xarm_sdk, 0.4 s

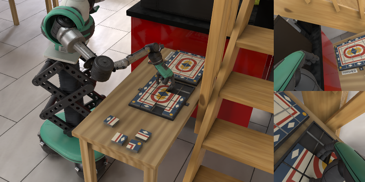R 557 -137 31, -13 -2 -99, 94 -33 -12, 55, tips 16 11 124, 24 81 125, 6 81 126, -10 43 56, -22 41 51. L 478 275 382, 0 0 -100, -100 0 0, 96, tips 15 12 123, 21 -106 124, 4 -106 125, -13 -107 122, -28 -104 102. Camera 624 -1619 1081, -12 79 -60, 99 15 1
right.set_servo_cartesian([556.6, -137.0, 31.3, -173.1, 3.5, 71.3])
right.set_gripper_position(484)
right.move_thumb(15.7, 11.0, 124.4)
right.move_index(23.8, 80.7, 125.5)
right.move_middle(6.4, 80.5, 125.9)
right.move_ring(-9.8, 43.1, 56.2)
right.move_little(-21.9, 41.3, 51.3)
left.set_servo_cartesian([478.5, 275.2, 382.1, 179.9, -0.1, -90.0])
left.set_gripper_position(850)
left.move_thumb(15.1, 12.0, 123.1)
left.move_index(21.1, -105.7, 124.2)
left.move_middle(4.0, -106.2, 125.3)
left.move_ring(-12.5, -106.9, 121.5)
left.move_little(-28.1, -104.4, 102.2)

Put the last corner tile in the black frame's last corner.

right.set_servo_cartesian([550.4, -168.2, 63.2, -173.8, 3.6, 71.3])
right.set_gripper_position(558)
right.move_thumb(15.7, 7.9, 124.4)
right.move_index(23.7, 84.3, 125.5)
right.move_middle(6.4, 85.8, 125.9)
right.move_ring(-9.8, 42.5, 61.0)
right.move_little(-21.4, 39.1, 55.0)
left.set_servo_cartesian([478.3, 275.2, 382.2, 179.9, -0.1, -90.0])
